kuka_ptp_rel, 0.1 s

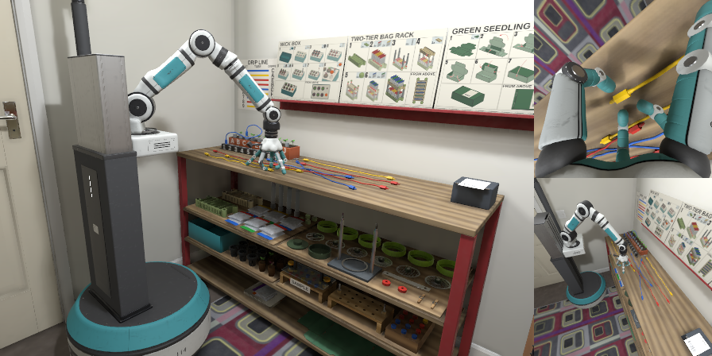R joints 34 40 99 1 41 -35, 520 -299 789, 0 0 -100, 100 0 0, 44, tips 0 -30 133, 113 -37 129, 18 24 133, -17 24 133, -113 -37 129. Torso joints 602. Base. Camera -622 -1312 1173, 71 65 -27, 68 -74 2

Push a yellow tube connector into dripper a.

PTP_REL {A1 0.01, A2 -0.88, A3 -0.01, A4 -0.02, A5 0.89, A6 0.01}
